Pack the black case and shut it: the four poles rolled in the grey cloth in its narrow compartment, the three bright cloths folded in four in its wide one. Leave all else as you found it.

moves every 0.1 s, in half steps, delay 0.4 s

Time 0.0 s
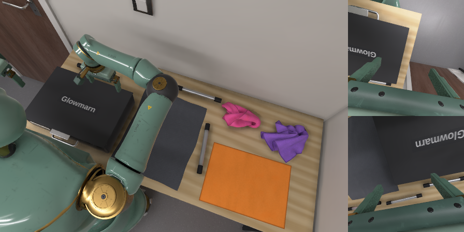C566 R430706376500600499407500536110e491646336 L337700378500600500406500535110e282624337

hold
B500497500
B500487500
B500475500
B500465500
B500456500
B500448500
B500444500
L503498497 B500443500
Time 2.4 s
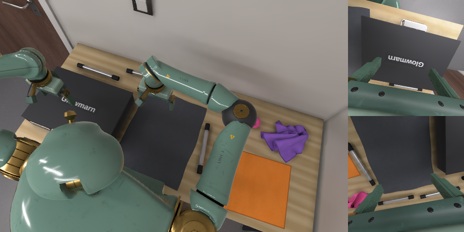C566 R483706356500600499407500536110e543646316 L390700358500600500406500535110e335624318

L487496532506506492500
L477496550507508489500e475544496
L467496566511510488500e474558498
L461500578513516487500e470574499
L456510584512522485500e476590510
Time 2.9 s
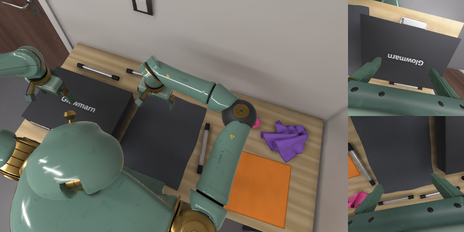C566 R483706356500600499407500536110e543646316 L389700362503600502407502537110e333626317

L456524589512526485500e486598522
L463538590513532487500e499602536
L475550590510540492500e513606551
L494560589509548495500e535600566
L516562585508554499500e550582574
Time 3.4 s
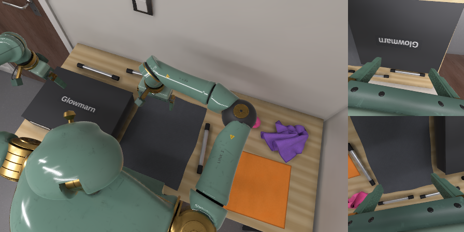C566 R482706356500600499407500536110e543646316 L379701381516598509414509551110e327642317

L536558583508560504500e568564583
L552544580509566508500e582544587
L562528572508568512500e589520584
L566510564510566516500e592502579
L562492559511564520500e591484569
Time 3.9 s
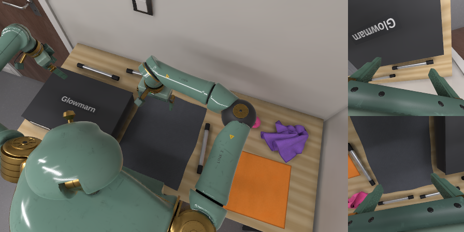C566 R482707356500600499407500536110e543646316 L376716405526596506446510583110e333669333

L553478552510558522500e587474557
L544468542509550520500e576468544
L535464535506540519500e568470532
L523466526506532517500e552472523
L516474516504522511500e531476511
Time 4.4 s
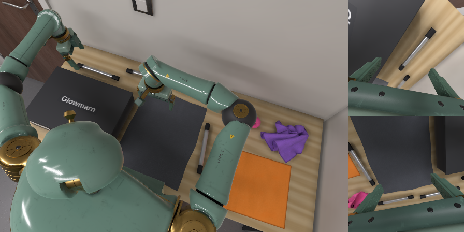C566 R482706356500600499407500536110e543646316 L392721423515599498505502600110e358674355

L509484508504510505500e515488508
L503494503
hold
hold
hold
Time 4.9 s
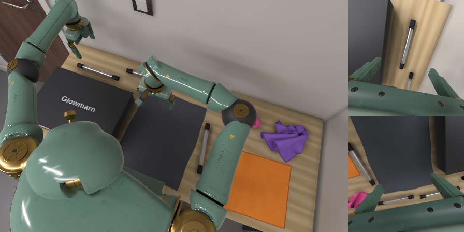C566 R483706356500600499407500536110e543646316 L400713431501600499535501594110e374666364

hold
L499498498
L501498497
L501498497
hold
L499498498
hold
R502500499500502500500
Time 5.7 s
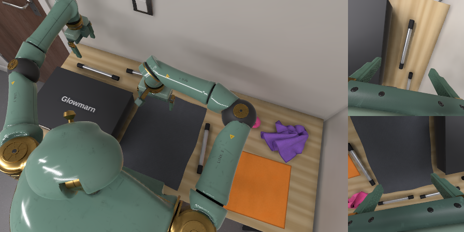C566 R482706356500600499407500536110e543646316 L400712431500600500535500594110e375666364

R506500504500506500500
R514500510500512500495
R522502516502520499500
R530502521503526501495
R534502527503530501500
R535504528502532499496
R535504528502532499500
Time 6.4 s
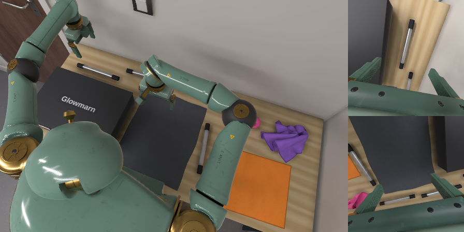C566 R484707357500600499409500540105e544647316 L400712431500600500535500594110e374666364

R534502527503532501495
R536502526503532501500
R536504526502532499496
R534504527502532499500
R535502528503532501496
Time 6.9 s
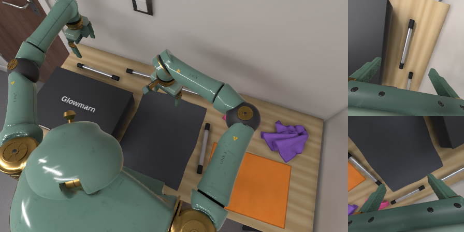C566 R493708365500600501424499564096e547648315 L400712431500600500535500594110e374666364

R537502528503532501500
R536504526502532499495
R534504527502532499500
R535502528502532499496
R537502528503532501500
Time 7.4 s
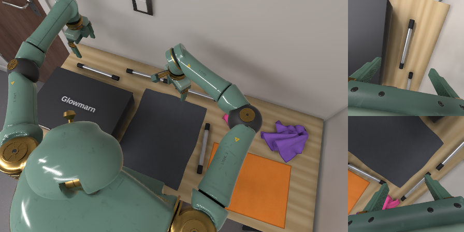C566 R503709373499600502447498585083e548650314 L400712431501600500535500594110e374666364

R536504526503530501495
R534504527502530499500
R534502527504532499496
R534502527504532499500
R536504526502532499496
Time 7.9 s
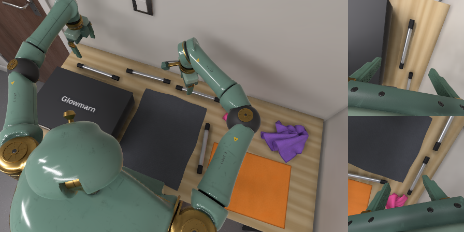C566 R513710381500600504476496597074e548652315 L400712431500600500535500594110e374666364

R537504528503532501500
R535502528503532501496
R534502527502530499500
R531502523502526499500
R520502516502520499500
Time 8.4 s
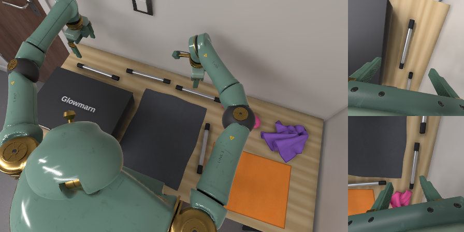C566 R522711389501600505506495600061e544654317 L400712431500600500535500594110e374666364

R511500509502512499500
hold
R502498499502500499503
hold
hold
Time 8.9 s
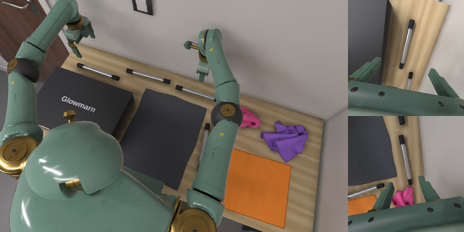C566 R531712396502600506532494595057e537656320 L400712431500600500535500594110e374666364

hold
R500498500500500500503
R499500498500500500495
R499500498
hold
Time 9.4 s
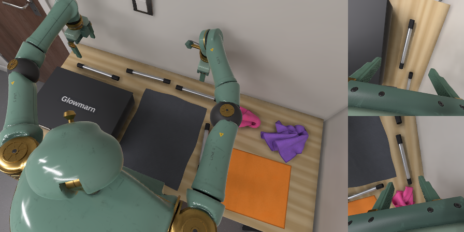C566 R531712396502600507534493594059e537656320 L400712431500600500535500594110e374666364

hold
hold
hold
hold
R499498498
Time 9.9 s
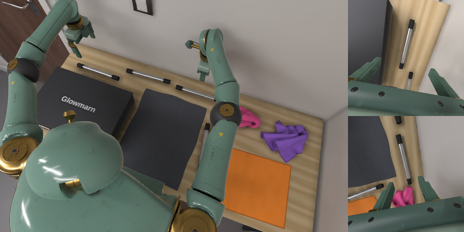C566 R531712396502600506534493594055e537656320 L400712431500600500535500594110e374666364

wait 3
R500504500 L500506500
R500520500e506518504 L500520500e501530504
R500538500e516530505 L500536500498500501500e500552506
R501550502e521536506 L500550500e496560508
R501546502e521532506 L500546500e491554505
R499538498500500500500e520530504 L499538498e489546506
R499534496e521530506 L499534498e490544508
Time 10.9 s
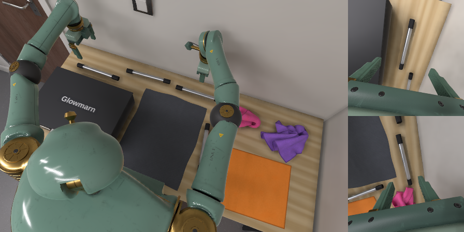C566 R531716396502600506534493594055e537658320 L400716431500600500535500593110e375668364

R499534498e521530506 L500534500e490544508
R500536500e521530506 L500538500e489546506
R501534497e521530506 L499536498e489544506
R499532498e520528504 L499532498e487540506
R499528498e521526506 L499528498e485540507
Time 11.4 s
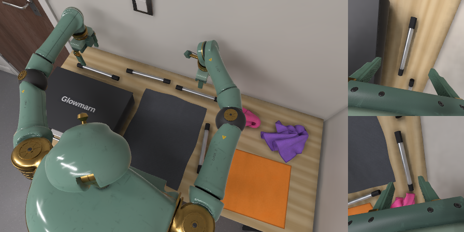C566 R531729396502600506534493594055e544669322 L400729431500600499535501594110e372685366

R499518498e520518504 L499518498500500500500e487532506
R499502498e508502499 L499504498
R499494496 L499496496502500499500
hold
L499502498
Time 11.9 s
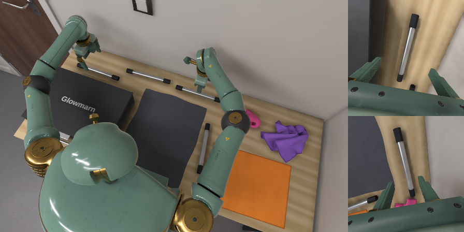C566 R531737396503600506534493594055e549675323 L400737431500600499535501594110e369695367

hold
R500504500500500500496 L500502500500500500491
R500510500498500501500 L499510498
R502526506494500502494 L499526498500502500475
R503548509492500503500 L502550499
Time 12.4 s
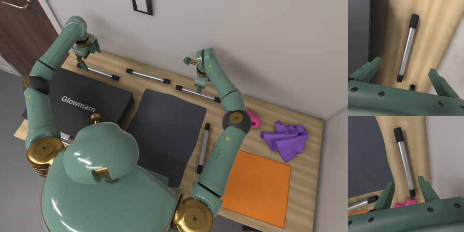C566 R531737396502600506534494594055e550675323 L400737431500600500535500594110e368696368

R503566509492500503500 L502566499498500501475
R502574506 L500572500
R501570504498500501497 L500568500500500500491
R503550501 L501550497
R500530500 L501530497
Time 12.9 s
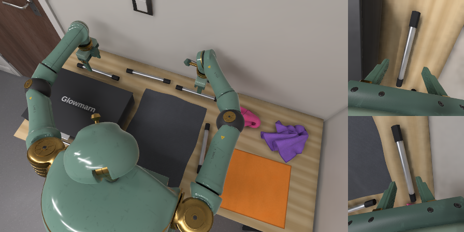C566 R532745398501600501534498594045e546680325 L400745431500600500536500593061e368699367

R499514498 L501512497
R499504498 L499502498
hold
hold
hold
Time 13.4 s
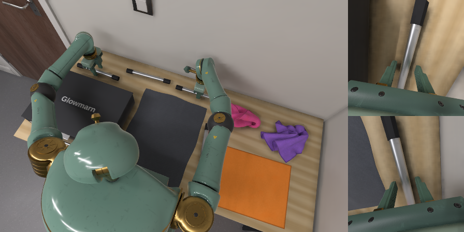C566 R532760398500600500534500594042e540690328 L400760431500600499536501593042e370707366

L500500500
R499502498 L500502500
R499504498 L500504500
R499506498 L499506498
R499506498 L501506497
R499506498 L499506498
R499506498 L499508498
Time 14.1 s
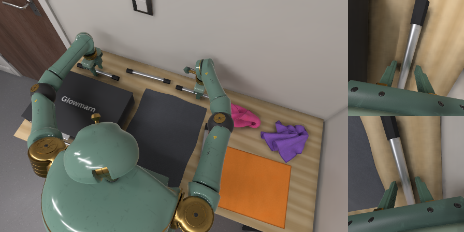C566 R532760398500600500534500594042e541691328 L400760431500600499536501593042e370707366

R499506498 L499506498
L500504500
L500502500
L500498500
hold
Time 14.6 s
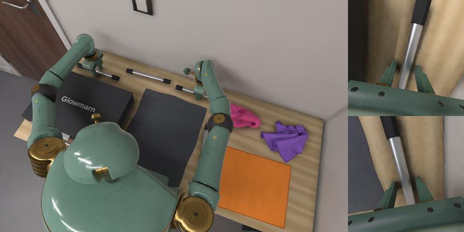C566 R532762398500600500534500594042e540692328 L400762431500600499536501593042e370708366

hold
L501500497
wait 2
R500498500500500500488 L499498498500500500488
hold
L500496500
R499496498502500499485 L500496500500500500485
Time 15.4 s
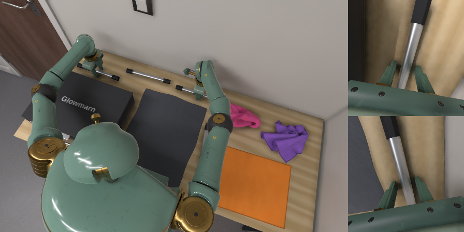C566 R532762398500600500534500594042e540692328 L400762431500600500536501593042e370708366

hold
R502498499
hold
R499498498500500500492 L499498498500500500492
R499498498500500500490 L501498497500500500490
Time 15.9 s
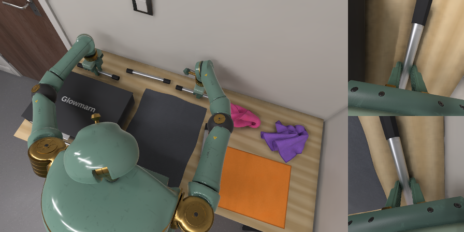C566 R532762398500600500534500594022e541692327 L400762431500600499536501593022e370708366

hold
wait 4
R499488498 L499490498
R497474497 L499480498
R494454494 L499464498
R487440487 L499448496
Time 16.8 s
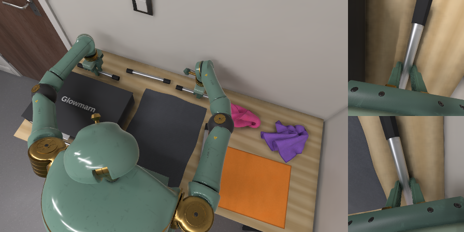C566 R532762398500600500534500594021e541692327 L400762431500600499536501593021e370708366

R475440475 L499430496
R462452462 L501420496
R449470449499502503500 L503414495
R437486439 L501414491
R431492432 L508428480
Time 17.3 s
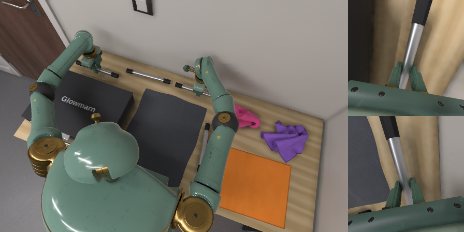C566 R531753397501600501534499594021e544685326 L400755431500600499536501593021e369705366

R429492433 L520446466
R429494433 L533466449
R431496432 L541482434
R430496431 L547492425
R432498434498502501500 L551494424
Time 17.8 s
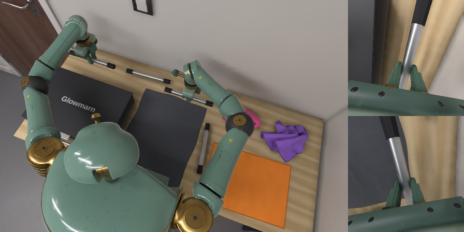C566 R514746381500600501535499594021e554677321 L402732428500600500536500593021e366693367

R439510443 L549494425
R451528453 L545494428
R468546468 L540496438
R482554483501500502500 L534496451
R491544492 L522498465
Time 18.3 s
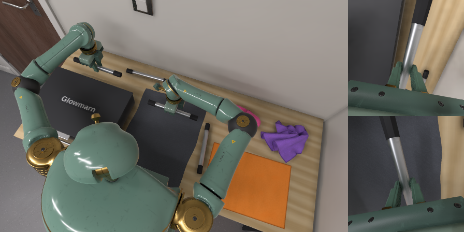C566 R498745365500600500535500593021e554676321 L413728411500600500536500593021e361691365

R497528497 L514498478
R499512498
R499502498
hold
L499498498
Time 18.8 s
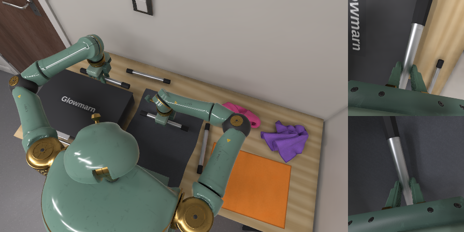C566 R490756357500600500536500593021e552683323 L423727397500600499536501593021e361689364

hold
R500500500
R500502500
R499506498
R499508498
R499510498
R502510499
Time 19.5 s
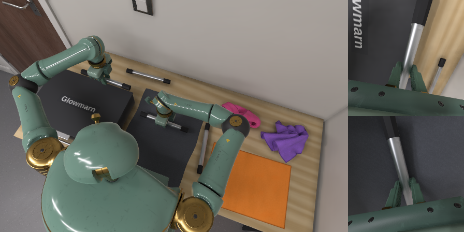C566 R490758357500600500536500593021e552684323 L423727396500600499536501593021e361689365

R502510499
R502508499
R499506498
R499504498
R500498500
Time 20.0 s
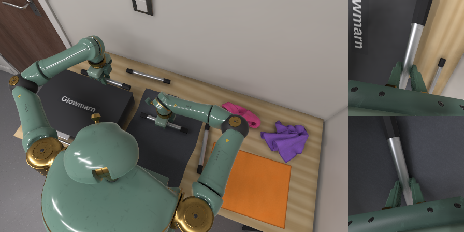C566 R490761357500600500536500593021e551686323 L423727396500600499536501593021e361689365

hold
hold
hold
hold
hold
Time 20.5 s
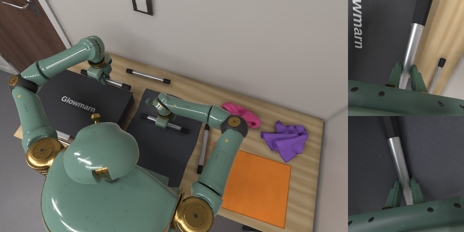C566 R490762357500600500536500593021e551686323 L423727396500600499536501593021e361689365

R499500498500500500515
R499500498500500500509
hold
hold
R499500498500500500504
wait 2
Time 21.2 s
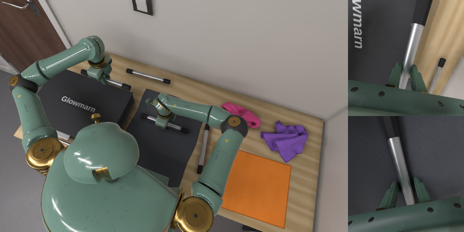C566 R490762357500600500536500593030e551686323 L423727396500600499536501593021e361689365

hold
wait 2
R500488500 L503498497
R502474499500500500504 L506498494
R504452499 L511500488
R503436497500498500500 L515500482
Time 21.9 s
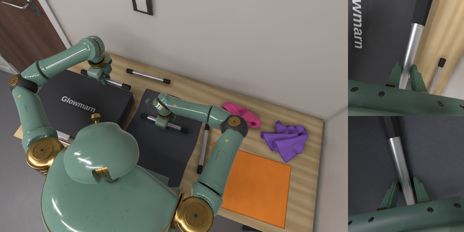C566 R490762357500600500536500593034e551686323 L423727396500600499536501593021e361689365

R507434496500494500500 L522500478
R514442491500488500500 L527500472
R520462485500478500500 L533500466
R525482481500470500503 L540498461
R529492480499466498500 L545498458
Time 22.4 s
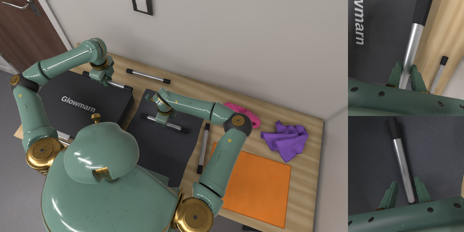C566 R491749357500600500534500594038e553678322 L427727392500600499536501593021e363689366

R531494479499466498495 L548500454
R529494480500466500500 L547502453
R529494480500466500500 L549500452
R528494478500466500500 L549500452
R528494478500468500500 L549500452
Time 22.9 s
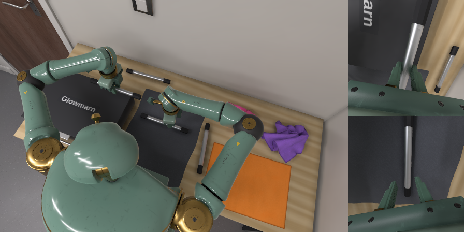C566 R498743352500600500507500600036e560672316 L438728382500600499536501593021e369687369

R529494480499468498500 L550500454e551500514
R529494480497466499500 L550500454
R528494478498466501500 L551502458
R529492480500468500500 L554504461
R529492480499468498500 L557506462
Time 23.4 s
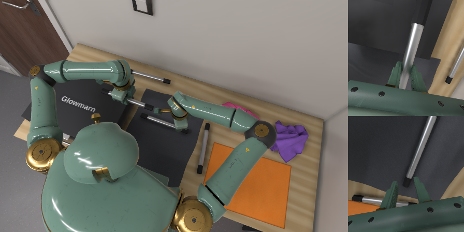C566 R506742347500600501475499597036e567670310 L452728369499600500536501593021e382686373

R528494478499466498500 L558506466501500497500
R529494480500466500500 L558506466e566506501
R529494480500466500500 L558504466e565506497
R528494478500466500500 L559506468e564504495
R528494478500466500500 L555508469e561504492
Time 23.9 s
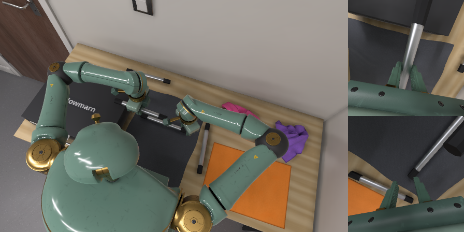C566 R514741341500600500448500585036e572667303 L466730360499600500536501593021e395685375

R529494480499468498500 L546518472e552512491
R527492480499468498500 L537526477e539522491
R527494478499466498500 L523536486
R528496478500466500500 L513542494
R529496480500468500500 L505542496
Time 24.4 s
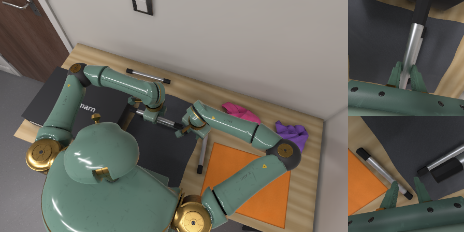C566 R523739336500600500421500561036e579665293 L483733350500600500536500593021e416686374

R529502480499468498505 L501538497
R525514481499472498500 L497532499
R520528483500478500500 L497524499
R513528487500486500500 L500516500
R508522491 L500508500
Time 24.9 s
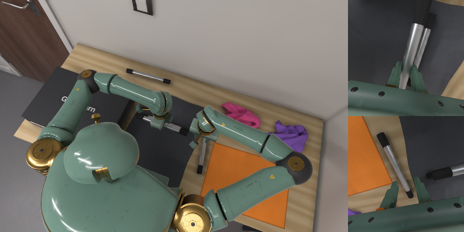C566 R530738331500600501407500536036e583664285 L487743348500600500536500593021e419693373

R503512497499498498500
hold
R499500498500500500503
hold
R499498498500500500496
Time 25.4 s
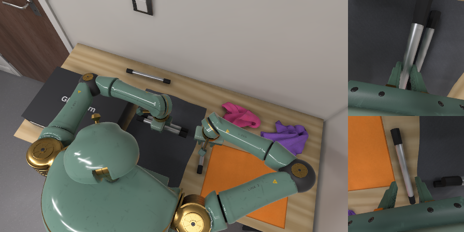C566 R534744327500600500402500522041e585667280 L487748349500600500536500593021e419698372

hold
hold
L499500498
R500500500
hold
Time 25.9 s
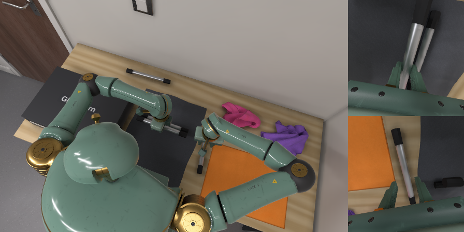C566 R534745327500600500402500521040e585667280 L487748349500600500536500593021e419698372

hold
hold
hold
L498498501
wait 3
R500504500 L500504500
R500514500500500500503 L500510500
R500526500 L502520499
R500534500500500500495 L503526501
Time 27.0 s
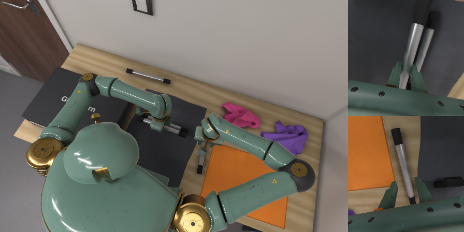C566 R534745327500600500402500521040e585667280 L486748349500600500536500593021e419698372

R500540500 L501530502e498532494
R500542500 L500532500
R499542498 L500532500
R499538498 L500528500
R500528500 L499522498
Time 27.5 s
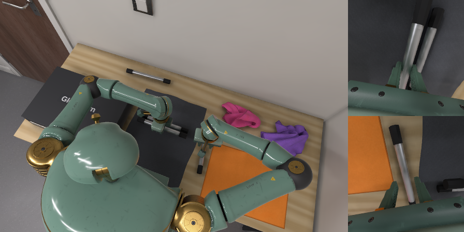C566 R535751328500600500402500521038e585670282 L487753349500600500536500593021e419701372

R500518500 L499512498
L500506500
hold
L499498498
hold
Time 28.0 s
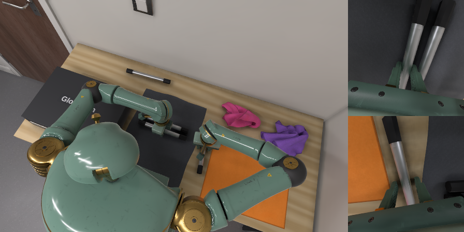C566 R535761328500600500402500521038e585676285 L487761349500600500536500593021e418708370

R499500498500500500488 L499498498500500500514
L500500500500498500506
hold
L498498501500500500500
R500498500500500500486 L499498498
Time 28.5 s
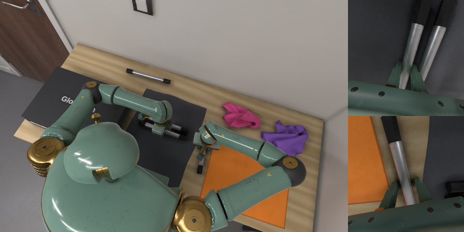C566 R535762328500600500402500521026e585676285 L487762349500600500536500593023e418709370

hold
hold
R497498499500500500490
R497498499500500500490
hold
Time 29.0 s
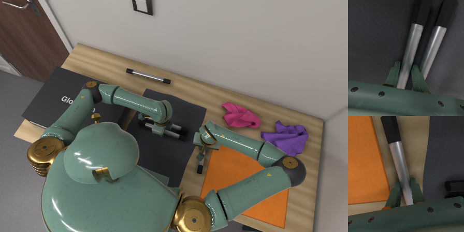C566 R535762328500600500402500521021e585677285 L487762349500600500535500594027e418709370

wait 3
R500488500 L498496501
R500474500 L498492501
R499452498 L499484498
R499436498500502500500 L499476498
R498434501500506500500 L499468498
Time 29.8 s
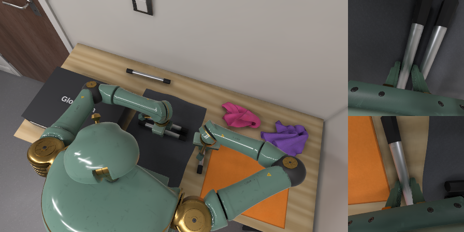C566 R534762327500600500402500521021e585676285 L487762349500600500535500594027e418709370

R497442503500512500500 L500462500
R496460506500522500500 L498454501
R496478508500530500500 L496448506500500500504
R494486508500532500500 L491448516e490466508
R494488508500534500500 L484450527498500501504e482470508
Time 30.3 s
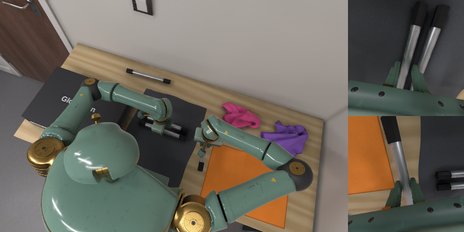C566 R534747328500600500403500525021e586670281 L487756349500600500535500594027e418705371

R494490508500534500500 L477454539
R494490508500532500500 L474458549501500502505
R494488508502532499500 L472462554
R494490508503534501500 L472466556
R494490508501534502500 L475474559
